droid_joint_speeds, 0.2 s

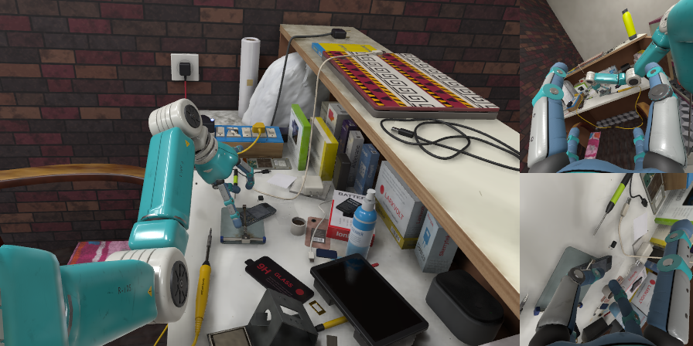R joints 43 23 13 75 -19 -96 87, 584 -539 67, 24 -59 -77, -29 -80 52, 13, tips 0 -13 123, 96 0 109, 0 14 124, -94 0 111. L joints 37 45 -15 137 -82 46 -85, 339 61 326, 8 -99 -7, -95 -10 31, 126, tips 0 73 123, 73 0 123, 0 -73 123, -73 0 123. Torso joints 362. Camera -131 -443 528, 85 -16 -51, -14 -99 7

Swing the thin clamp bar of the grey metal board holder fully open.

[0.30, 0.11, 0.16, -0.59, 0.31, -0.14, -0.36, 0.90, 0.000, 0.000, 0.000, 0.000, 0.000, 0.000, 0.000, 0.000, 0.000, 0.000, 0.000, 0.000, 0.00, 0.00, 0.00, 0.00, 0.00, 0.00, 0.00, 0.00, 0.000, 0.000, 0.000, 0.000, 0.000, 0.000, 0.000, 0.000, 0.000, 0.000, 0.000, 0.000, 0.000]
